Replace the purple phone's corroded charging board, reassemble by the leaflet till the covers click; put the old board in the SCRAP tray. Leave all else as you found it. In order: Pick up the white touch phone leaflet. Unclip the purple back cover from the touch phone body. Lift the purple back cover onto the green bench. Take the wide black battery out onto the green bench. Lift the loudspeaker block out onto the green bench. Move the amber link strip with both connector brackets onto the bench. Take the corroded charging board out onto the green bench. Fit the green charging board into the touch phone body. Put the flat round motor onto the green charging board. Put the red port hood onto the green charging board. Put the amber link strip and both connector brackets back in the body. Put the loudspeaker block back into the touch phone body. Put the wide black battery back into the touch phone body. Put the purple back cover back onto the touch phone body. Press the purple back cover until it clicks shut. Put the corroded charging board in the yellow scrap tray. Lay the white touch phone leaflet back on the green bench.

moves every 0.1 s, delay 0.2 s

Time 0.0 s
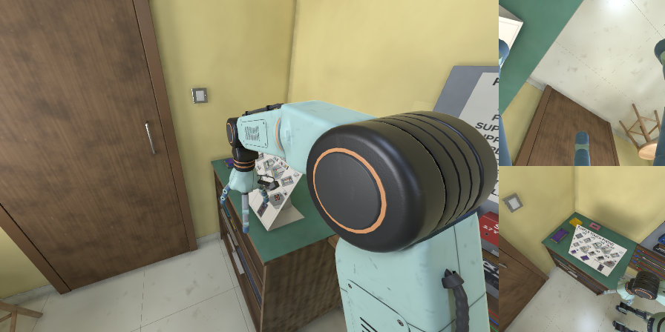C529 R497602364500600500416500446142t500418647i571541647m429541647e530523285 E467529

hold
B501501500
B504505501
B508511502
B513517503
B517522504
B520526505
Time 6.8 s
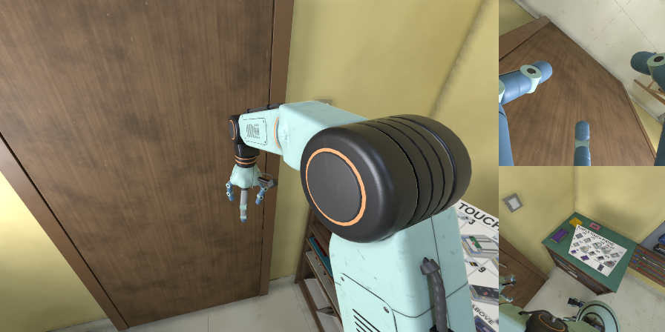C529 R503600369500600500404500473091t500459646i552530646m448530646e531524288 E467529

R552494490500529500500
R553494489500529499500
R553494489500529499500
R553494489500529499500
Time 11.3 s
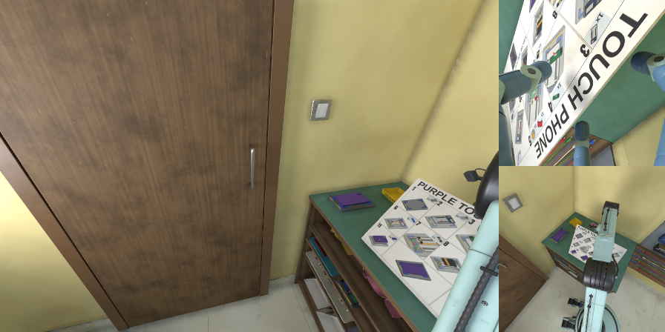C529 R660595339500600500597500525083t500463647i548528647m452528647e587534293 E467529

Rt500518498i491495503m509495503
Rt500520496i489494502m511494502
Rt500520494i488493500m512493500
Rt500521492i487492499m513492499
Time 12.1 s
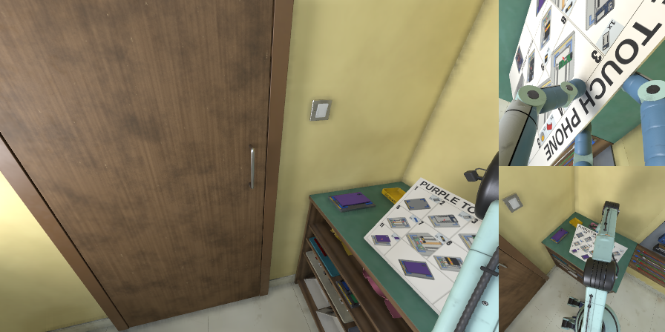C529 R660595339499600500597501525024t500497645i523517650m477518650e587534293 E467529

Rt500520486
R500501500i492487497m508487497
R496499499
R491496498
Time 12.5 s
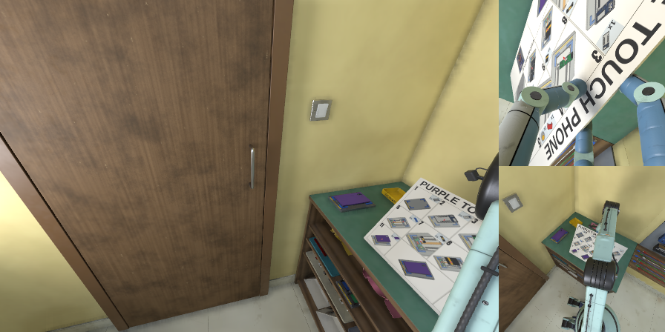C529 R660595339499600500597501525024t500497645i522517651m477518651e587534293 E467529

R485494496
R481492495
R475490494
R470489493
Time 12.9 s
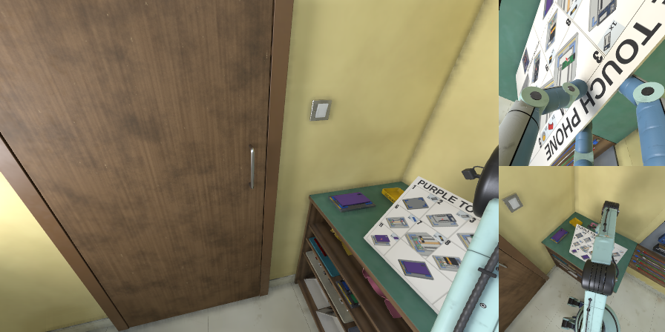C529 R654592338499600500597501525020t500498645i521515650m479516650e582531291 E467529

R469490492
R473492493
R480492495
R487491496t500517488
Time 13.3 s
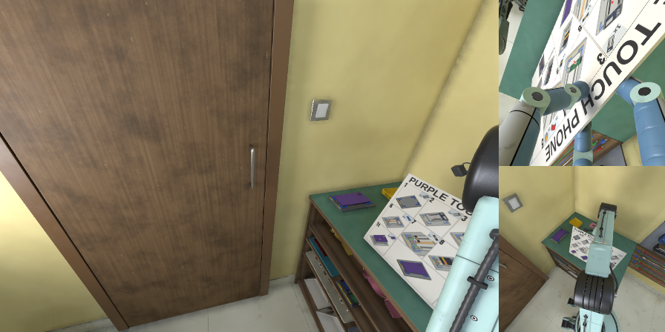C529 R642588334500600500597500525015t500501643i518513650m481514650e570524286 E467529

R494491492
R500492487t500518487
R504495482
R505497479m503490498
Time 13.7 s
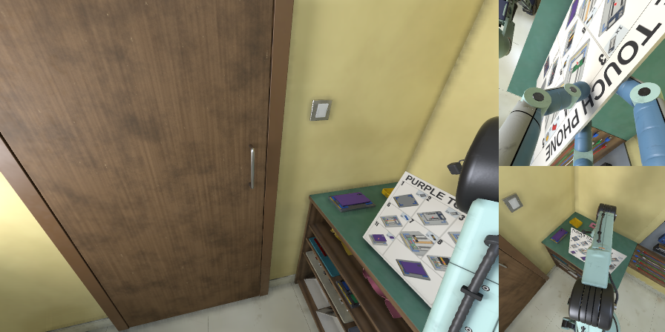C529 R639584330500600500597500525016t500501643i518514650m481514650e566522284 E467529

R505498478
R505499478
R505499478
R505499478
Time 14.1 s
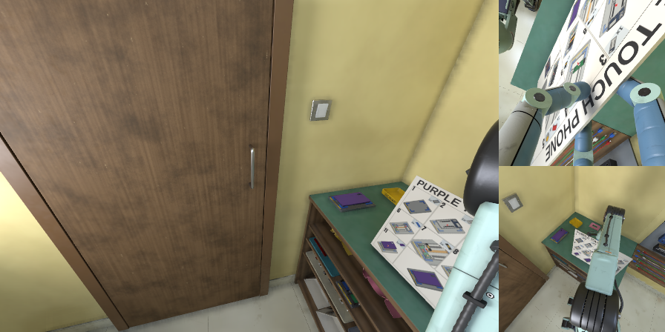C529 R641584322500600500597500525016t500502644i518514650m481514650e564521280 E467529

R505500478
R505502479
R504504483
R502505489
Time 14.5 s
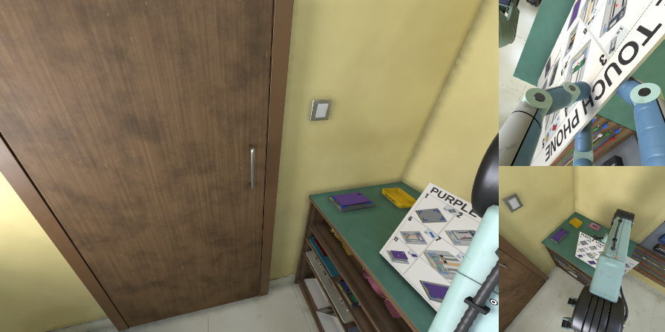C529 R643585311500600500597500525016t500502644i518514650m481514650e563520278 E467529

R501505495
R502503499
R509503502
R518504505
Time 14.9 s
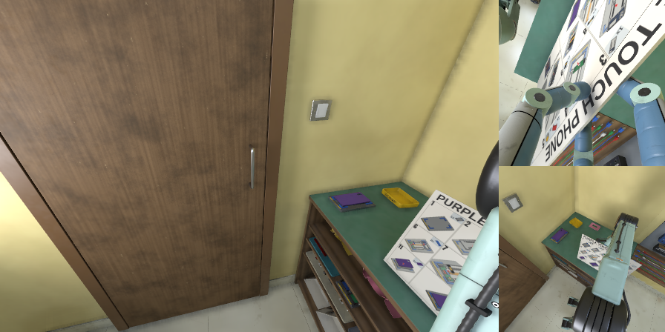C529 R644587309500600500597500525016t500502644i518514650m481514650e564520277 E467529

R525506506
R527507507
R527509507
R526510507
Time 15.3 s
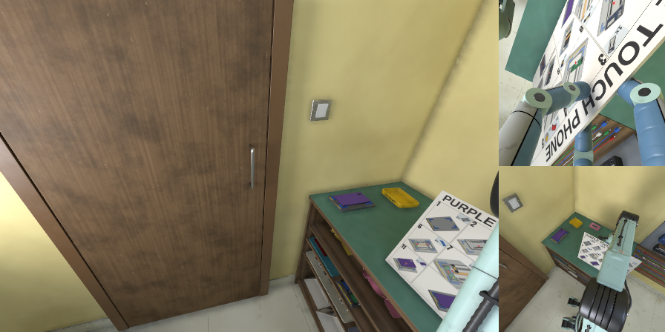C529 R653589312499600500597501525016t500501644i518515650m481515650e573523280 E467529

R523511506
R520510505m502488498
R514508504i498487498
R510506502m502486498
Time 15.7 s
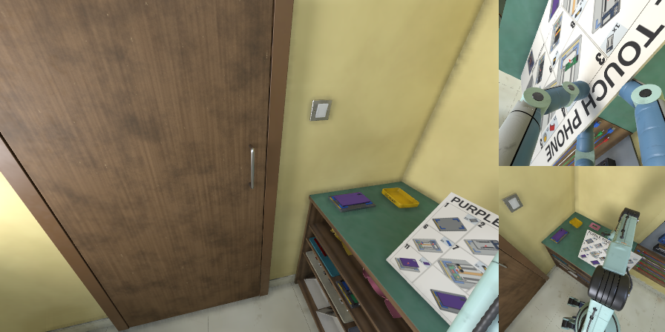C529 R663593314497600499597503525018t500500644i518517650m481518650e584528283 E467529

R505504501t500516489m502485498
hold
hold
Rt500494504i508504501m492504501
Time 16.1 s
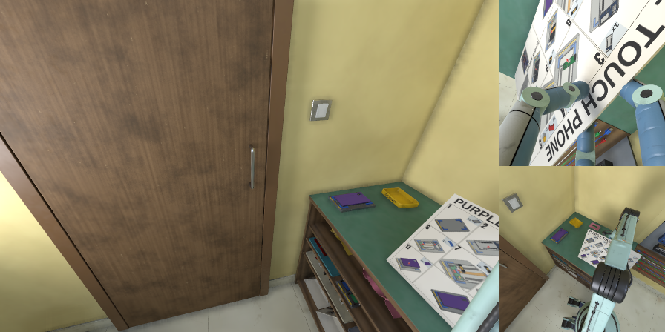C529 R666594315497600499597503525019t500500643i518519650m481519650e587529284 E467529

Rt500483503i518511502m482511502
Rt500487500i520511502m480511502
Rt500487500i521511501m479511501
Rt500481502i521510498m478510498
Rt500477504i520509497m481508497
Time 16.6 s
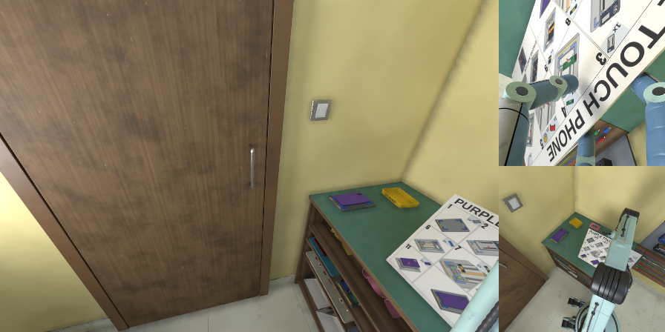C529 R666595315500600500597500525065t500483645i541532652m458532653e585529283 E467529

R500501500t500476502i514506496m487506496
Rt500486500i503498497m496499497
Rt500495499i500496498m499496498
Ri498495499m501495499
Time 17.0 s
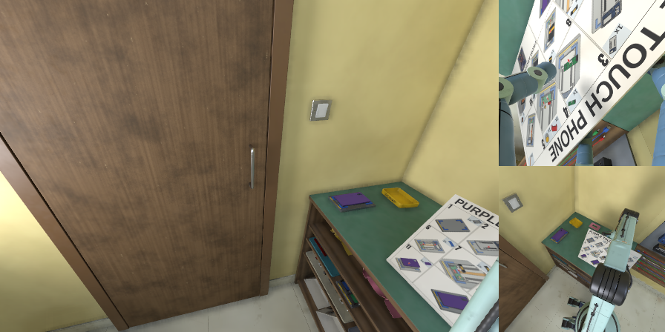C529 R666595315500600500597500525102t500458648i556537649m444538649e585528283 E467529

Rt500501499i497495499m503495499
Rt500501499m504496498
R500499500i499498499
R500494500m501499499
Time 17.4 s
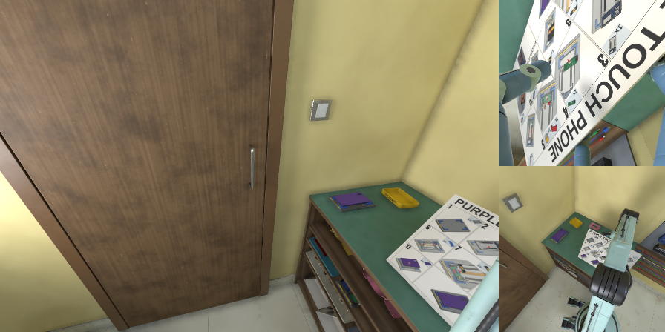C529 R666595315500600500597500525091t500459647i551530648m448531647e585528283 E467529

R500487500
R500481500
R500477500
R500478500
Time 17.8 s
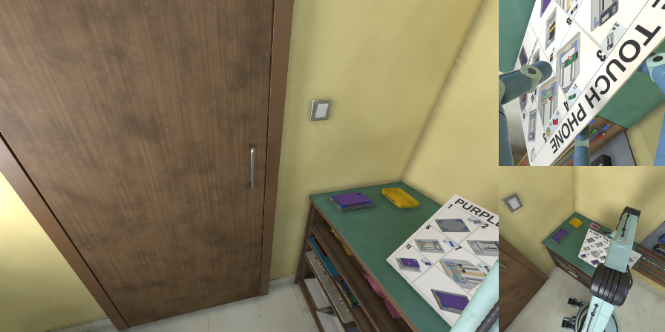C529 R666590315500600500597500525091t500459647i552530647m449530647e585528283 E467529

R500483500
R500491500
hold
hold
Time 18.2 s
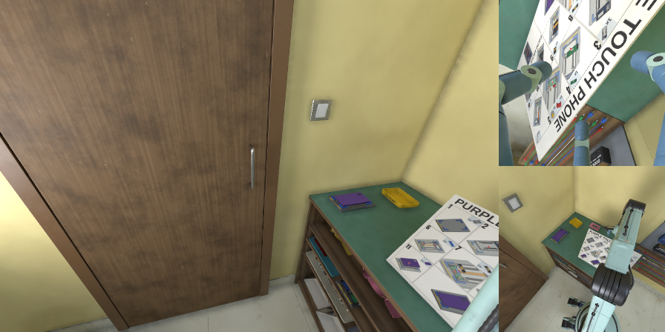C529 R666582315500600500597500525091t500459647i552530647m448530647e586529283 E467529

hold
B502499501
B508495503
B516490506
B526484509
R500500502 B535480513
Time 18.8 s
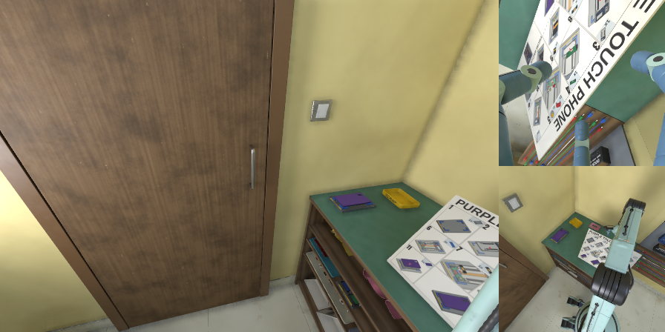C529 R666582315500600500597500525091t500459647i552530647m448530647e586528285 E467529

B542476515
B547472517
B552469519
B556467521
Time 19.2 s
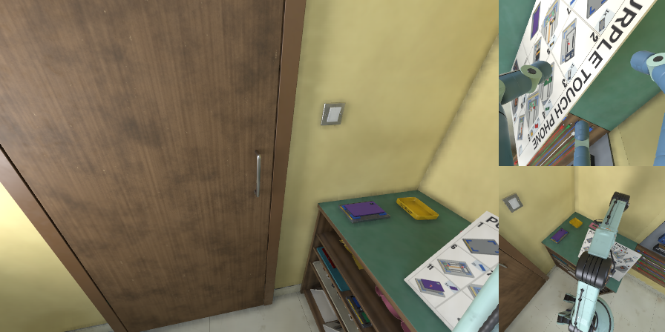C529 R666582315500600500597500525091t500459647i552530647m448530647e586528283 E467529

B558467522
B558466522
B558466521
B556468520
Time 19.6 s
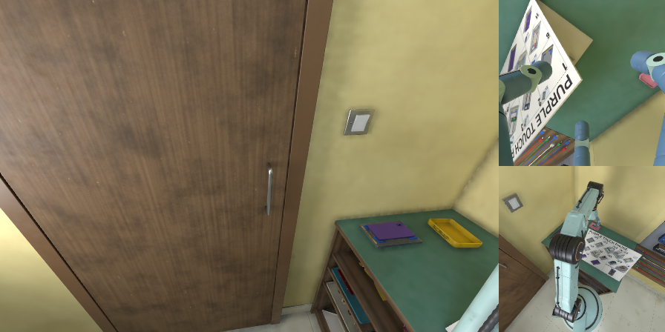C529 R666582315500600500597500525091t500459647i552530647m448530647e585529287 E467529

B552470519
B546473517
B541476515
B534480513
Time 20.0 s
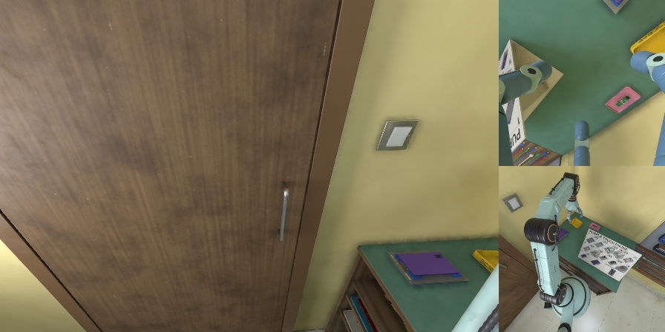C529 R666582315500600500597500525091t500459647i552530647m448530647e586529282 E467529

B526485510
B517490506
B508495503
B500496501
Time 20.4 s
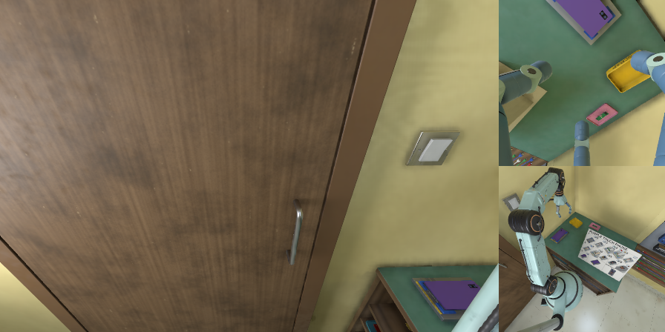C529 R666582315500600500597500525091t500459647i552530647m448530647e586529282 E467529

B495493500
B493490500
B495492500
hold
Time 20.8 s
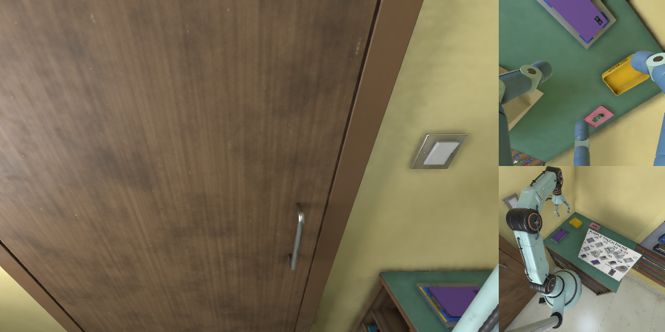C529 R666582315500600500597500525091t500459647i552530647m448530647e586528283 E467529

hold
hold
hold
hold
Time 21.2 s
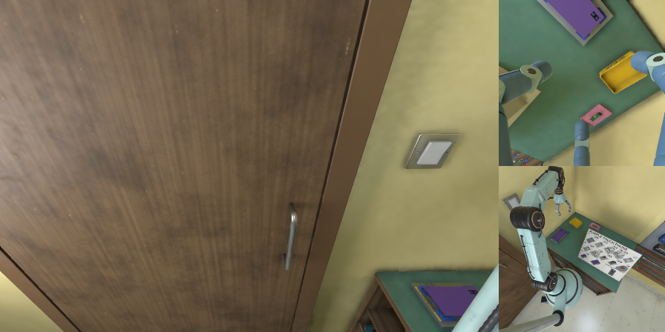C529 R666582315500600500597500525091t500459647i552530647m448530647e586528283 E467529

hold
hold
Rt500497501i501500500m499501500
Rt500487503i506503501m493503501
Rt500474503i513507501m487507501
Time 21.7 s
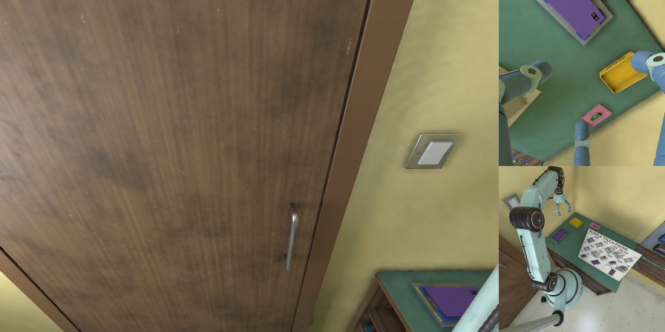C529 R666582315500600500597500525091t500459647i552530647m448530647e586529283 E467529

Rt500468500i516509500m484509500
Rt500474497i512507499m488507499
Rt500485497
hold
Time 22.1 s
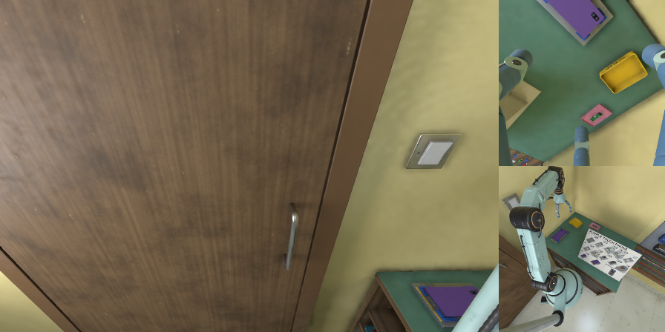C529 R666582315500600500597500525140t500424649i569540647m431540647e586529283 E467529

Rt500498499
hold
E491502
E469507
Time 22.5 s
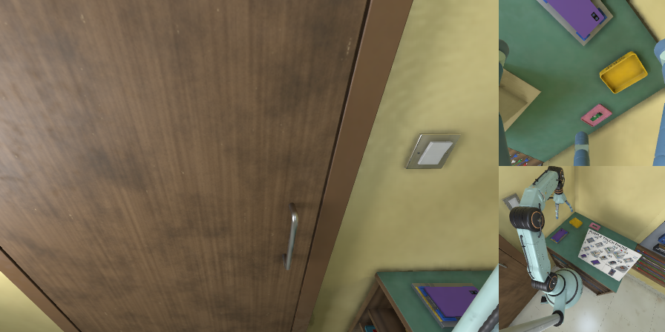C529 R666582315500600500597500525142t500418647i571541647m429541646e586529283 E467529

E437514
E404521
E377526
E359530
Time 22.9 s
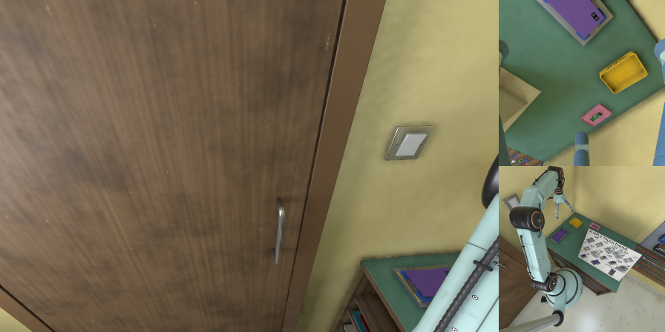C531 R650582340500600500592500540142t500418646i571541647m429541646e576528295 E458531

E355531
E363530
E383526
E413519
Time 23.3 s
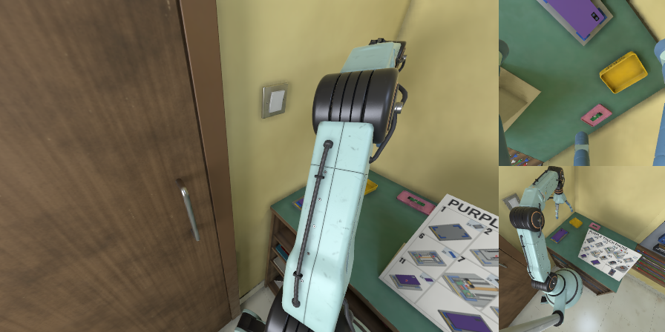C538 R562579405500600500554500584142t500418646i571541647m429541646e526525327 E424538

hold
hold
hold
hold
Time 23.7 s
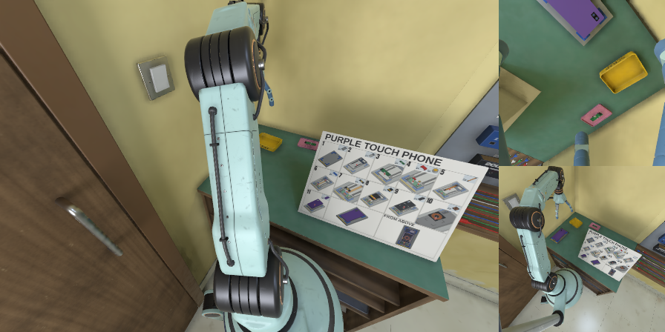C543 R496577416500600500520500598142t500418646i571541647m429541646e489523330 E404543

hold
hold
hold
R499507498501499501500t500507500i494497500m506496500
R499515495501498503500t500513500i490494500m511494500
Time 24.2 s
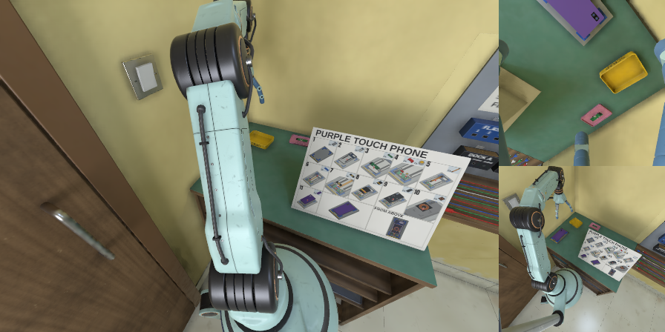C543 R493577416500600500519500598142t500418646i571541647m429541646e488523330 E403543

R498522492502496504500t500512500i491495499m510494500
R497528490503495505500t500508500i492495499m510495500
R496535488503494506500t500506500i491495500m510494500
R495541486503494506500i490494500m510494500
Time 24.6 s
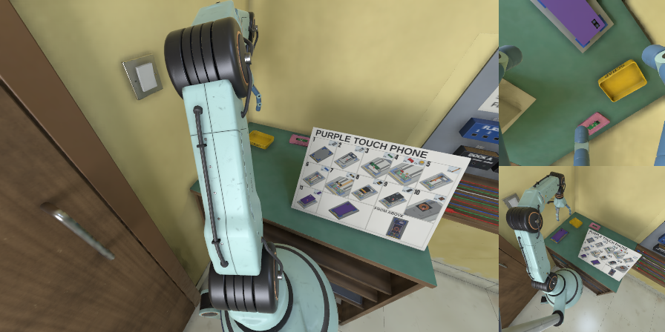C543 R492586413495600503514498599120t500432647i559534647m441534647e487521325 E403543

R495546484503494506500t500505500i490494500m510494500
R494548483504494506500t500507500i490494500m510494500
R494550484504495506500t500508500i490494500m510494500
R495548485504495506500t500508500i490494499m510494497
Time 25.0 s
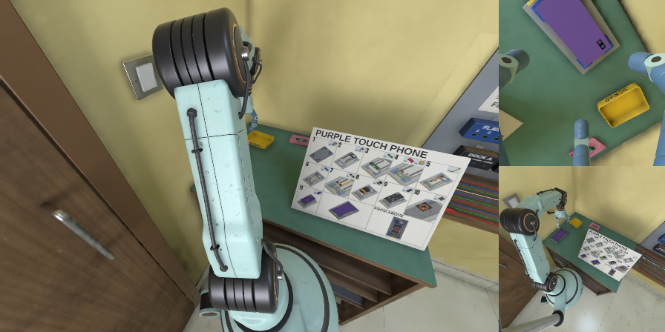C543 R489609405484598507504493600093t500441647i546526647m456525647e486519320 E403543

R496546487504494505500t500508500i490494494m510494492
R497542489504494505500t500509500i490494490m511494488
R499535493504495506500t500509500i490494488m505498494
R500528496504495505500t500511493i496498494m504498494
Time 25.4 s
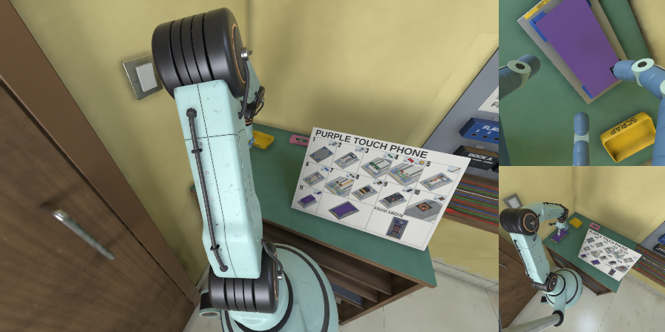C543 R487626401476597511497488599068t500450647i534519641m468518639e486519322 E403543

R500520498503496504500t500512489i497499495m503499496
R500513499502498503500t500512488i499500498
R500506500501499501500t500511495i492495495m507496496
Rt500499502i500499500m500500499
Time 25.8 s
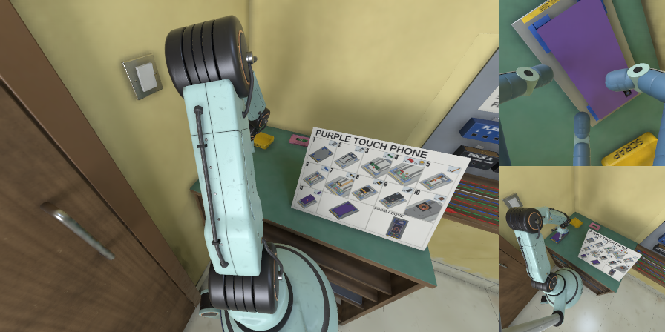C543 R487636399469594514492483598048t500467635i527516633m473516633e488521326 E403543

Rt500499499i501501501
Rt500503498i497498499m503498499
Rt500501497i502501500m498501501
R499503501t500500498m498501501
